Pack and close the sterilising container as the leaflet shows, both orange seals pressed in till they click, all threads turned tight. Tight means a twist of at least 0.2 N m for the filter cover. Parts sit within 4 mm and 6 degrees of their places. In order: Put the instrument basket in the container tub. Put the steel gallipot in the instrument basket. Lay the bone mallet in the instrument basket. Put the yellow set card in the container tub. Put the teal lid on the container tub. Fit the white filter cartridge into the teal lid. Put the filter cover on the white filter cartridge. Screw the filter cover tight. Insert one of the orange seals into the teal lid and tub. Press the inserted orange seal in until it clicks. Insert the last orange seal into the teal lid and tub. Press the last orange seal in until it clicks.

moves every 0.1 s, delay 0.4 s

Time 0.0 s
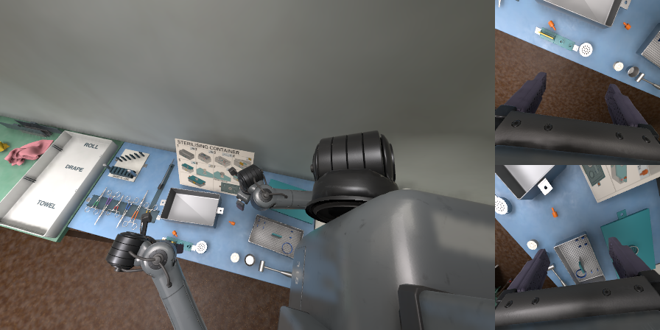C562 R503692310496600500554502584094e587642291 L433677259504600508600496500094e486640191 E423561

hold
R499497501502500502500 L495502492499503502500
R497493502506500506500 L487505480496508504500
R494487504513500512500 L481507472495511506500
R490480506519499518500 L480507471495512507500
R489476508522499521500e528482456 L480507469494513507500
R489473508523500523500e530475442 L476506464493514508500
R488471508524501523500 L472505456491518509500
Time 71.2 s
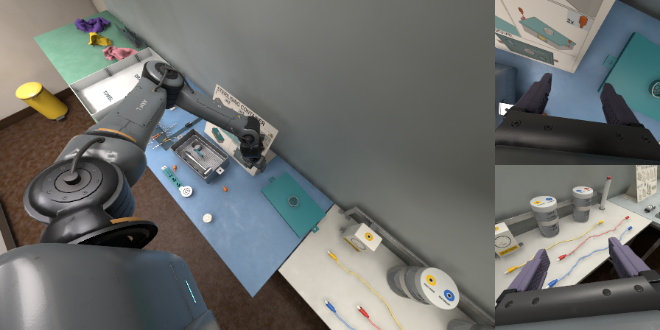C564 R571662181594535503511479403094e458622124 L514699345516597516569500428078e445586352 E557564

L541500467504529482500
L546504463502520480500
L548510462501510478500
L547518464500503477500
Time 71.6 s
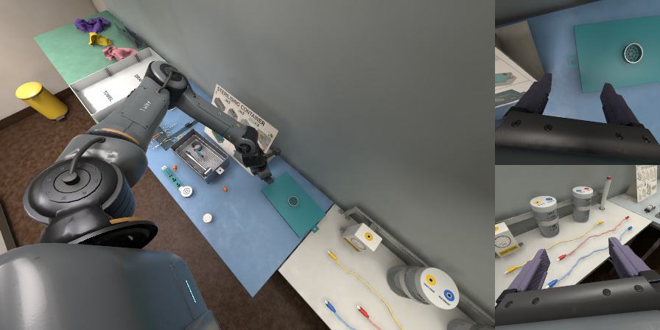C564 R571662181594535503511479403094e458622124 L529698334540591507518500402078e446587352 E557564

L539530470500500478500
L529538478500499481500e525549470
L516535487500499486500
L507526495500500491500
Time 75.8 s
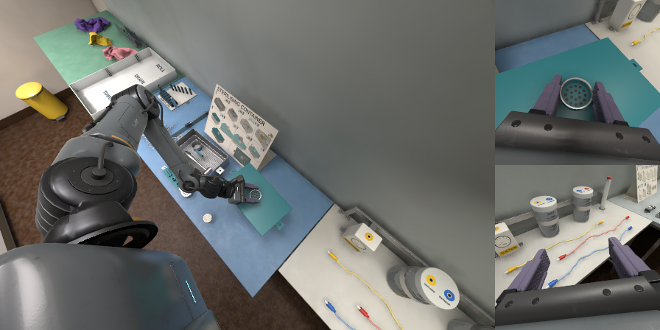C564 R571662181594535503511479403094e458622124 L506694313582557503504500400050e416595346 E557564

L454499542501497500500
L455499542500497500500
L455498543500497500500
L455499544501496500500
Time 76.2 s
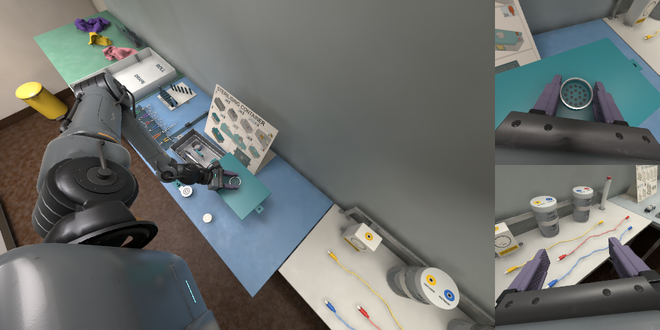C564 R571662181594535503511479403094e458622124 L487694328582557507509499400050e406587345 E557564

L456499545501496500500
L457501544500497500500
L458503543500498500500
L461506540501498500500
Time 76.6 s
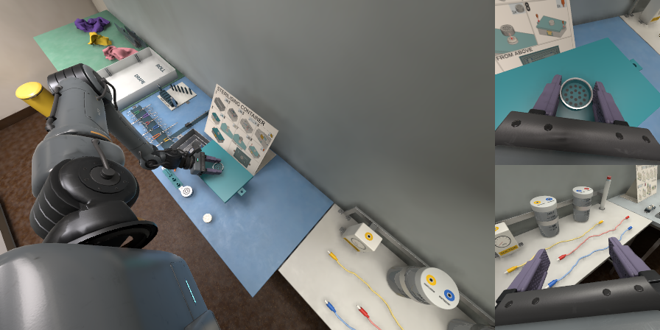C564 R571662181594535503511479403094e458622124 L467694346582557510512499401050e400580343 E557564

L471510530501498500500
L484512518
L494508508
L498503503
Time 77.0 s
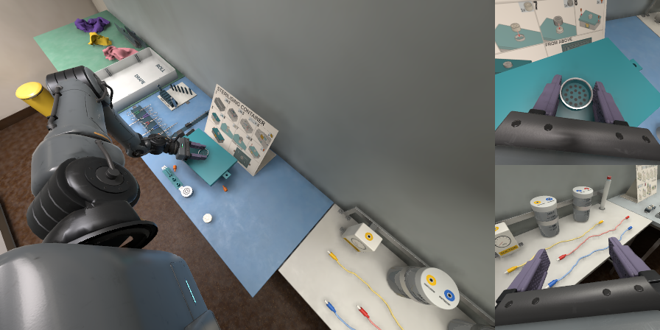C564 R571662181594535503511479403094e458622124 L446694368582556513517499401050e400585342 E557564

hold
L500499500500499500500
hold
hold
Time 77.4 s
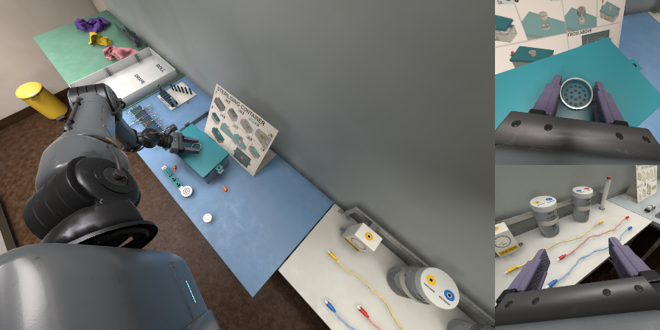C564 R571662181594535503511479403094e458622124 L440698375581556515518500402050e402592341 E557564

L502502502500500502500
L504505502499501504500
L504506501499501503500
L501505501500500502500
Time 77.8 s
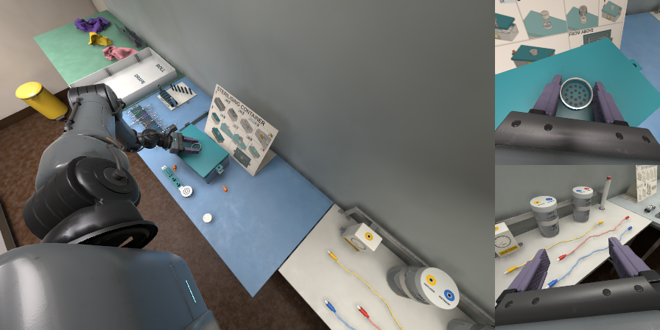C564 R571662181594535503511479403094e458622124 L439699375581557516519500402050e402591341 E557564

L499504500
L498503500
L497502500
L497501500500500499500
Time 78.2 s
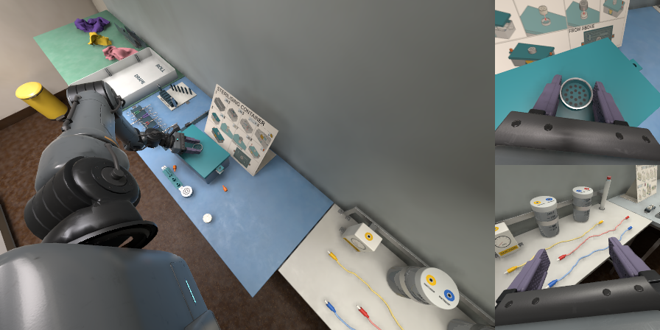C564 R571662181594535503511479403094e458622124 L441701376579560514518500402050e402590342 E557564

L498501500500500498500
L498503500501500497500
L499504500501500497500
L500505500501500497500
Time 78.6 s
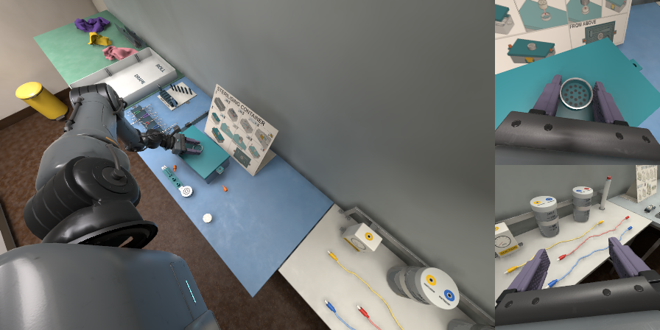C564 R571662181594535503511479403094e458622124 L440703376578561515519500402050e403592341 E557564

L501504501
L501504500
hold
hold
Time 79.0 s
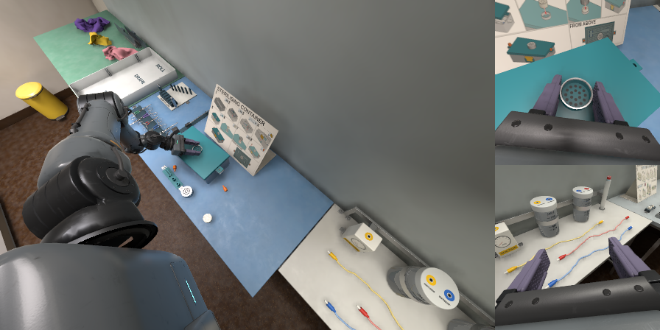C564 R571662181594535503511479403094e458622124 L439704375580558515518500402050e404597340 E557564

hold
hold
hold
L500500500500500500516
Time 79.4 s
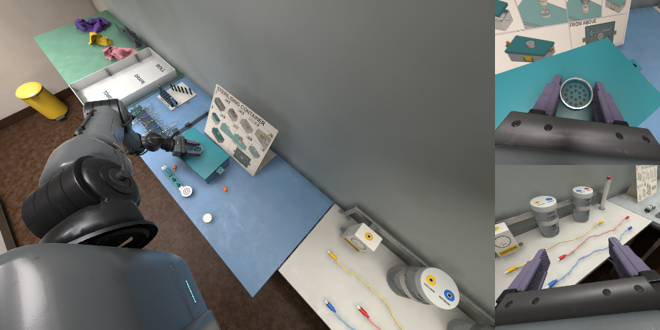C564 R571662181594535503511479403094e458622124 L440706375581556515519500402050e404601338 E557564

hold
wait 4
L499495500
L499485499
L502478487500501501500
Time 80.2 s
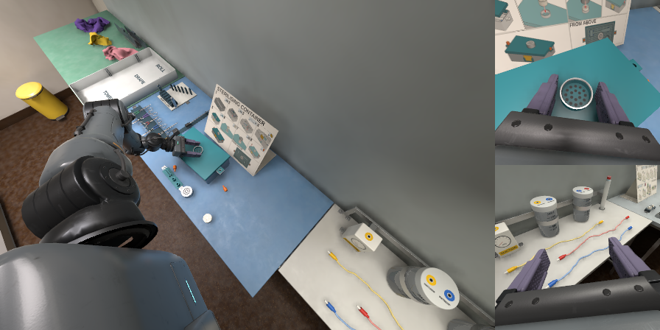C564 R571662181594535503511479403094e458622124 L440706376581556515519500402066e404601338 E557564

L506477467500502501503
L509482450500503501500
L510490441499504501500
L511495439499504501500
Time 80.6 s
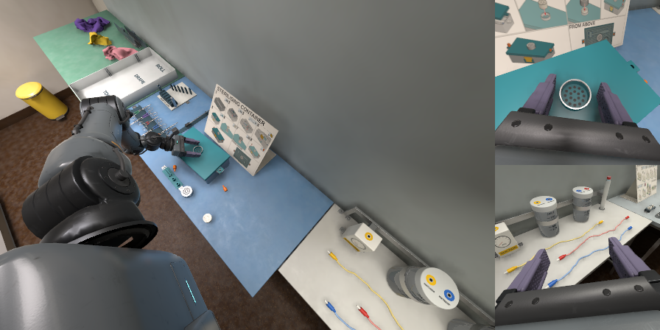C564 R571662181594535503511479403094e458622124 L440703375581556515519500402066e403597339 E557564

L511498438500504501500
L510500438500505501500
L510501438499505501500
L511503439499505502500
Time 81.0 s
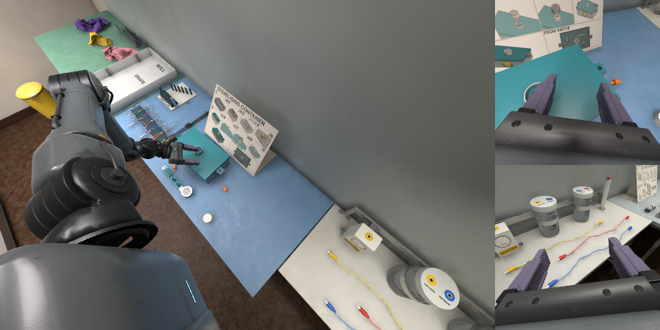C564 R571662181594535503511479403094e458622124 L443695353581558512514500401069e397580341 E557564

L511506439499504502500
L510513441499504501500e504530494
L509523444500504501500
L507533452500504502500
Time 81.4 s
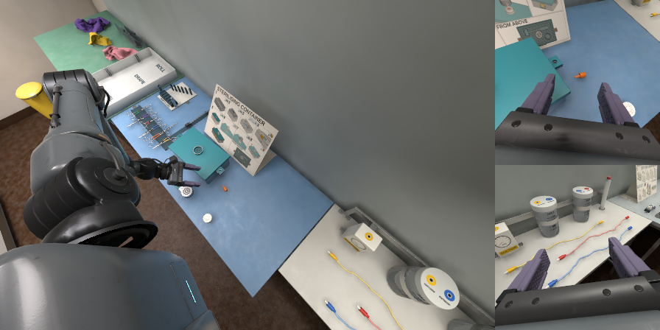C564 R571662181594535503511479403094e458622124 L448695326580560507508501400069e397583341 E557564

L507542464500504501500
L504542479500503501500
L501534490
L500521497500501501500
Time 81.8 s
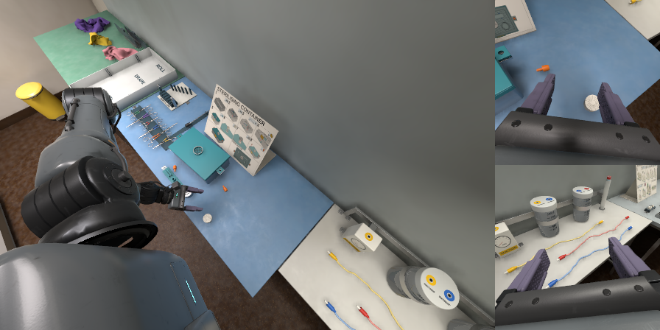C564 R570662181594535503511479403094e458622124 L451701303579561502502500400069e399594338 E557564

L500509500
hold
hold
hold
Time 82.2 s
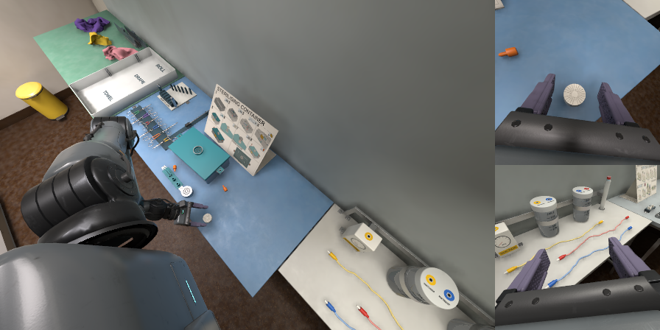C564 R571662181594535503511479403094e458622124 L453718292578562499498500400069e403612331 E557564

L502505500
L503509500499500500500
L504510500
L504509500500500500460
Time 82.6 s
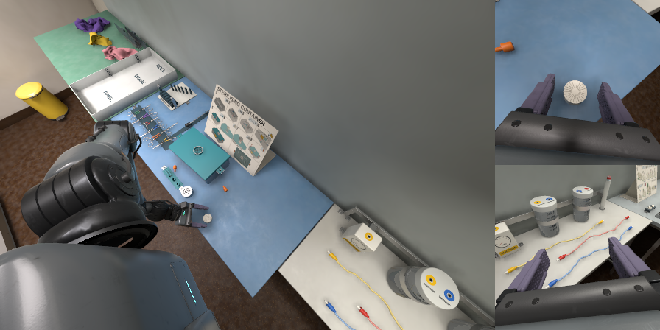C564 R571662181594535503511479403094e458622124 L453720292578563498498500400069e404613330 E557564

L503506500500500500460
L501503500500500500460
L500501500500500501460
L500501500500500501460
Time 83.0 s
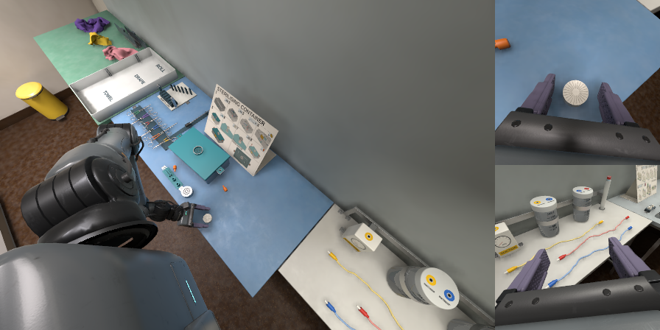C564 R571662181594535503511479403094e458622124 L454724292578563498498500400069e405616329 E557564

L500500500500500500490
L499500500500500500490
L500500500500500500490
hold
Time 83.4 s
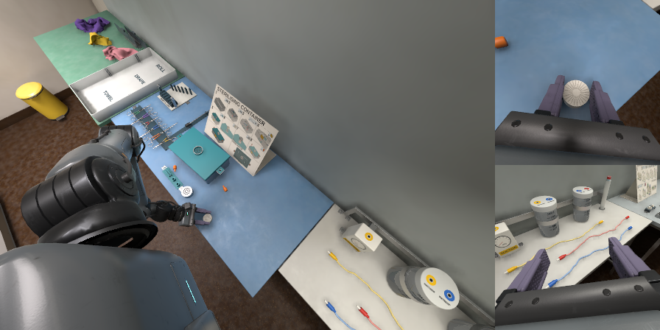C564 R571662181594535503511479403094e458622124 L455725292578563498498500400040e406617329 E557564

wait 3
L500491500
L500482500
L499473501
L500466502e495475515
L499457508
